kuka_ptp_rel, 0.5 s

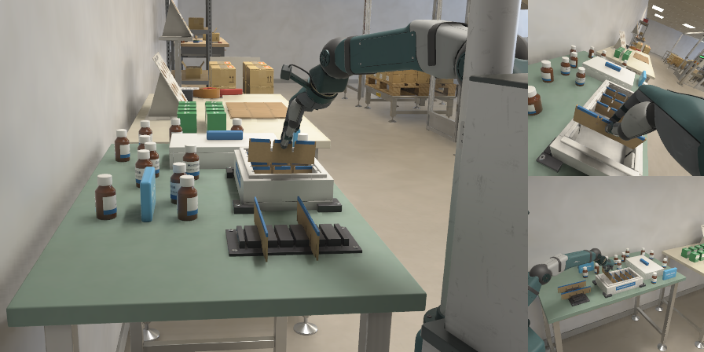R joints -93 46 52 38 31, -6 772 138, -32 18 -93, 37 93 5, 0, tips 15 39 124, 17 53 126, 7 45 64. Torso joints 492. Base. Camera -580 -344 393, 41 87 -26, 91 -42 2

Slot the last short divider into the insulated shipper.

PTP_REL {A1 0.71, A2 0.62, A3 1.85, A4 -2.26, A5 0.40}
